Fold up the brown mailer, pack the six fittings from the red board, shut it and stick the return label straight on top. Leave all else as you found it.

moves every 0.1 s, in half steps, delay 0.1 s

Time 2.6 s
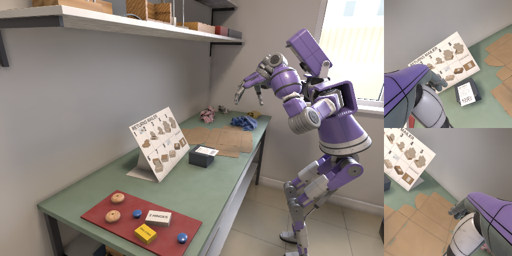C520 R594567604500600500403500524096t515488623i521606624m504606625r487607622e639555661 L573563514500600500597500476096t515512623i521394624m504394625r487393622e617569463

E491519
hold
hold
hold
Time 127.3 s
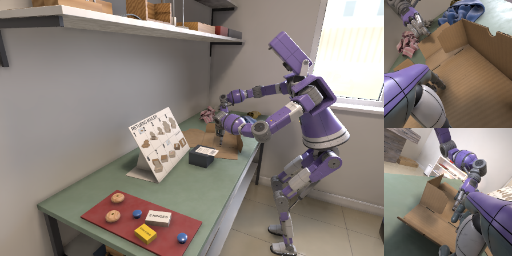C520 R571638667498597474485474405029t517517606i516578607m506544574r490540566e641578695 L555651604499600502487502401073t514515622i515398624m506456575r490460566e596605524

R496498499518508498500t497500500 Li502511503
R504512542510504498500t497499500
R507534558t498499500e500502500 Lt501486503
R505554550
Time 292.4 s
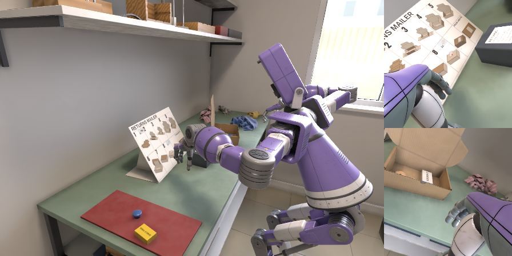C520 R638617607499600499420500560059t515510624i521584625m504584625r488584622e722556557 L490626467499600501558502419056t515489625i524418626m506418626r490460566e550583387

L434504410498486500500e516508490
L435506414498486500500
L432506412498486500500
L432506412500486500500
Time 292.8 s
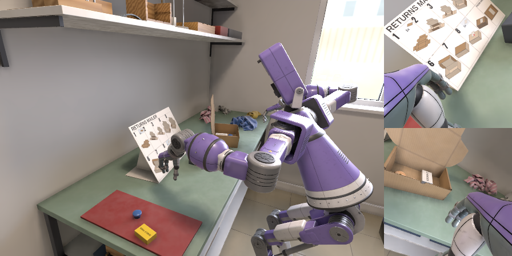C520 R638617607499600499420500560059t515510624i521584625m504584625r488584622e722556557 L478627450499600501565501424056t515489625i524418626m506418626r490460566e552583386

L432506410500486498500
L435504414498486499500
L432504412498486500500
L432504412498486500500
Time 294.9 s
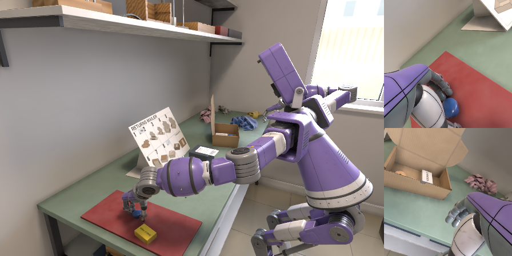C520 R638617607499600499420500560059t515510624i521584625m504584625r488584622e722556557 L452648415500600500578500437049t515486625i524421626m506422626r490460566e540583394

Lt500496500i500506500m500506500
Lt500496500i500506500m500506500
Lt500496500i500507500m500506500
Lt500496500i500507500m500506500
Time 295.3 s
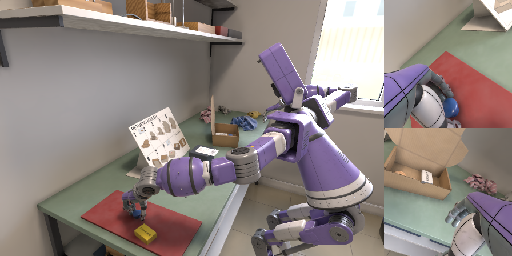C520 R638617607499600499420500560059t515510624i521584625m504584625r488584622e722556557 L452648415500600500578500437037t515481625i524429626m506430626r490460566e540583394

Lt500495500i500507500m500506500
Lt500495500i500507500m500506500
Lt499495500i500507500m500506500
Lt499495500i500507500m500506500
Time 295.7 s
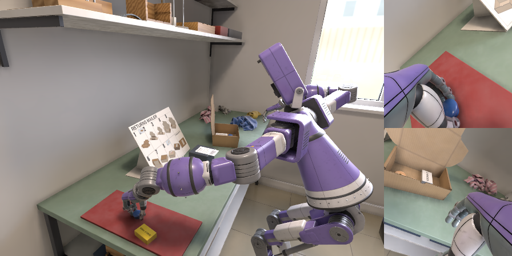C520 R638617607499600499420500560059t515510624i521584625m504584625r488584622e722556557 L452648415500600500578500437025t515477625i524437626m506437626r490460566e540583394

Lt500500499i500501499m500506499
Lt501496499i499503499m500502499
Lt501490498i499504498m500502498r500500498
Lr500500497
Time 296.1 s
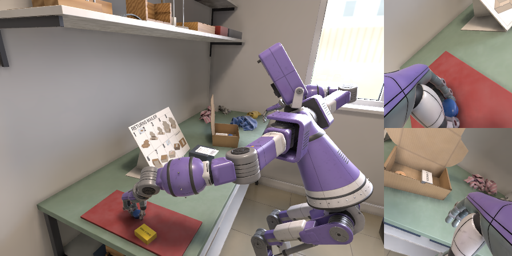C520 R638617607499600499420500560059t515510624i521584625m504584625r488584622e722556557 L452648415500600500578500437022t515476624i524439626m507439626r490460565e540583394

Lt500492499
Li499504499m500503499r500500497
Lr500500497
L500492502
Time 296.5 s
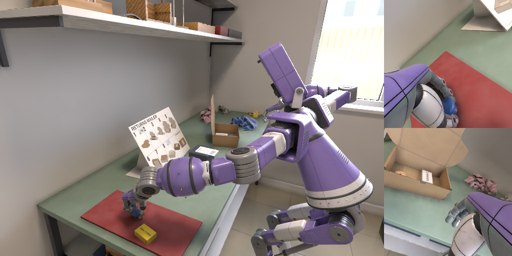C520 R638617607499600499420500560059t515510624i521584625m504584625r488584622e722556557 L452648415500600500578500437017t515473624i523441625m507440625r490460561e540583395

L501454504r500499497
L506416509500502500500
L527418534500506500500t500494499i500504499
L547444562500510500500r500499499
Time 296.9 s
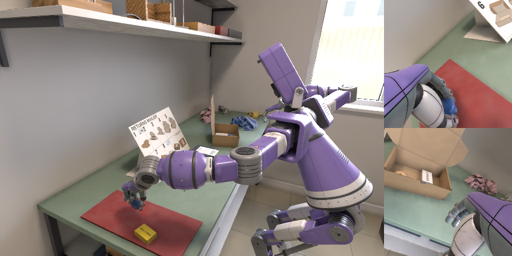C520 R638617607499600499420500560059t515510624i521584625m504584625r488584622e722556557 L454635418500600500577500436017t515473624i523441625m507440625r490459559e544582392

L560468580500514500500
L565486585500516500500
L569494592500516500500e523502484
L568494590501516498500
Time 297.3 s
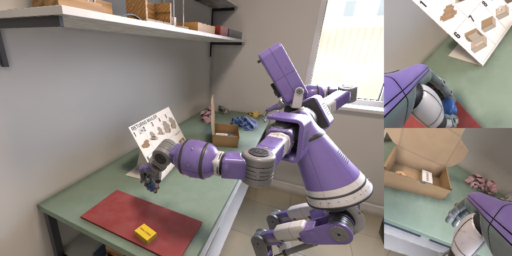C520 R638617607499600499420500560059t515510624i521584625m504584625r488584622e722555557 L468631436499600499569500428017t515473624i524441625m507440625r490458558e550581387

L568494590501516498500
L568496590501516498500
L566494588502516500500
L566494588502516500500
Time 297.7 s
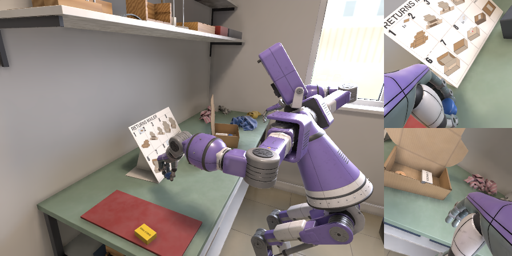C520 R638617607499600499420500560059t515510624i521584625m504584625r488584622e722555557 L482629456499600499560500420017t515473624i524441625m507440625r490458558e551580387

L566494588500516498500e480506511
L569494592500516498500
L568492590500516500500
L568494590502516500500
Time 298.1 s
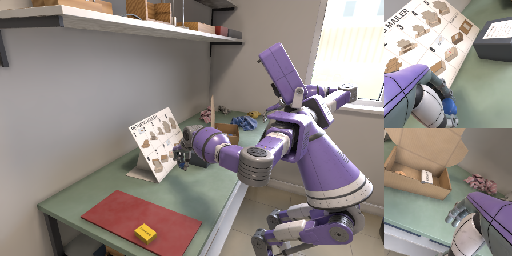C520 R638617607499600499420500560059t515510624i521584625m504584625r488584622e722555557 L497628475499600499551499414017t515473624i524441625m507440625r490458558e546581390

L568494590502516500500
L568494590500516498500
L566492588500516500500
L566492588502516500500
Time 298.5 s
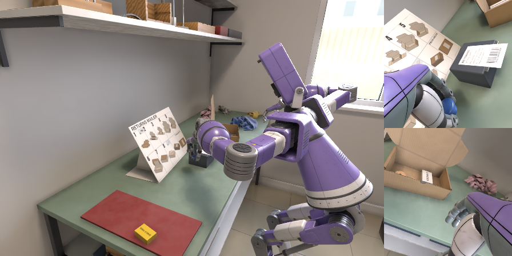C520 R638617607499600499420500560059t515510624i521584625m504584625r488584622e722555557 L511626494499600499540499409017t515473624i524441625m507440625r490458558e536581399

L569494592502516500500t502494499m499503499r500500499
L568494590502516500500e442502581
L568494590502516500500e445498592
L566492588500514500500e449496598
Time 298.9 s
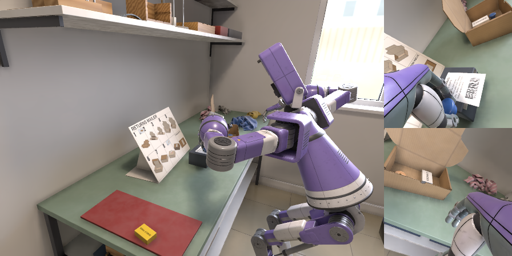C520 R638617607499600499420500560059t515510624i521584625m504584625r488584622e722556557 L526625514499600500529500404017t516473624i524441625m506440625r490458557e523582416

L568494590500516500500
L568492590502516500500
L568494588500516498500
L568494588500516500500e483494620
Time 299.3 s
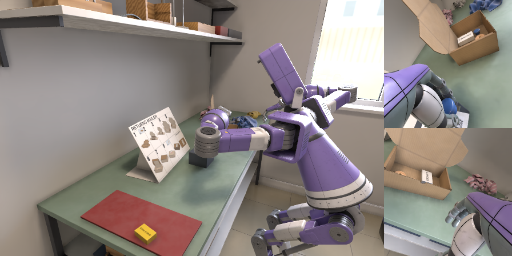C520 R638617607499600499420500560059t515510624i521584625m504584625r488584622e722556557 L538624531500600500520500402017t516473624i524441625m506440625r490458557e516582434

L566494590502516500500t500494499i499504499m500502500e493490619
L565492593502516500500
L553494594502514500500
L540492601502514500500
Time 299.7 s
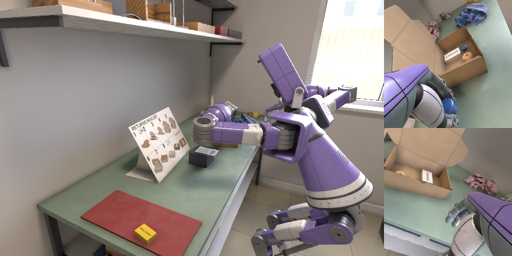C520 R638617607499600499420500560059t515510624i521584625m504584625r488584622e722556557 L553622553500600500507500400017t515472624i524441625m506440626r490458557e514581465

L523496608500516500500
L508496612500516502500e531494595
L500496614502516501500e535496588
L498496612504516499500e541500587
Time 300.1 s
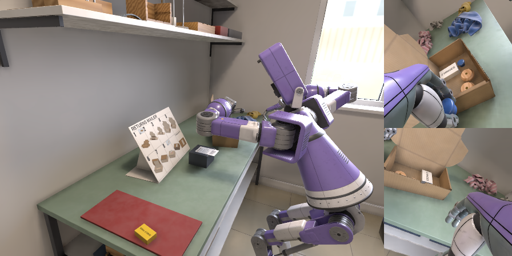C520 R638617607499600499420500560059t515510624i521584625m504584625r488584622e722555557 L557622573499600499497499400017t515472624i524441625m506440626r490458557e519580481

L497504610502516500500
L496518606502514501500
L495554576502510501500
L494588541
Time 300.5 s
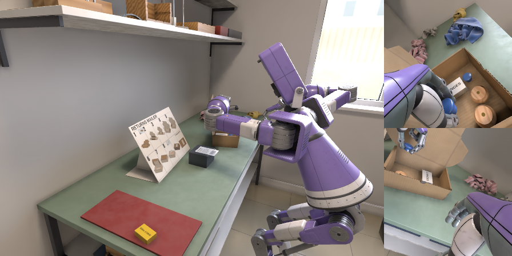C520 R638617607499600499420500560059t515510624i521584625m504584625r488584622e722555557 L557626597500600499485499401017t515472624i524441625m506440626r490458557e531584503

L492602518
L494598508t499495499m500502499e507548502
L495580503
L496556501
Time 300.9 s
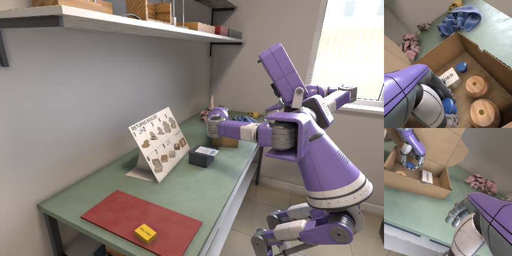C520 R638617607499600499420500560059t515510624i521584625m504584625r488584622e722556557 L556646600500600499485499401017t514472624i524441625m506440626r490458557e533594504

L498528499
L500510498
hold
hold
